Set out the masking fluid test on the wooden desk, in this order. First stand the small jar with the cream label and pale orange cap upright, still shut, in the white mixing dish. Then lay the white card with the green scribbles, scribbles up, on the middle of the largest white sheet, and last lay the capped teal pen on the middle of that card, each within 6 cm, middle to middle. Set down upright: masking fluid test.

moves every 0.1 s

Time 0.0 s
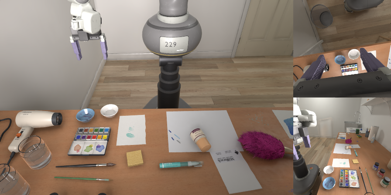C539 R448589418500600500600500498094e489470460

hold
R505501497
R514504491500499500497
R527508482501497500500
R538512474502496500495
R546515469502495500500
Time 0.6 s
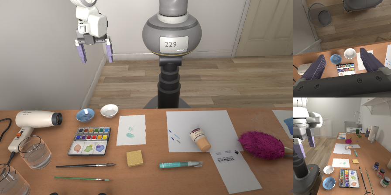C539 R455591413500600501600500501094e492471456

R551516466502495500500
R553516465501495500500
R553516464501495500497
R553517464501495501500
R553517464502495501500
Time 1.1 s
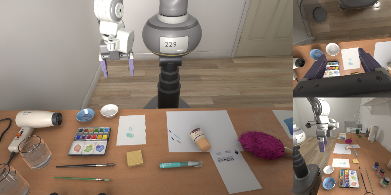C539 R477599398499600504600500508086e504476444

R554517465502495500500
R553516465502495500496
R552516465501495500500
R553516465501495500500
R553517464501495500500
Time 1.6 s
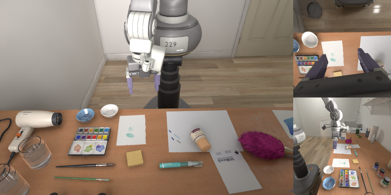C539 R501606383498600507599501516082e517485433

R553517464501495500496
R553517464501495500500
R553517465501494500500
R553516465501495500500
R552517464501495500497
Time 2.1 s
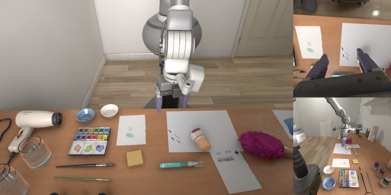C539 R524614367497600509597500523078e530498424

R551516465501495500500
R549516467501495500500
R542513472501495500500
R533510478
R520506486500498500500
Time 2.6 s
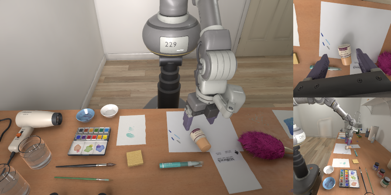C539 R544620354496599512595500530075e541517419

R510503493
R503501498
hold
hold
R499510498500500500497
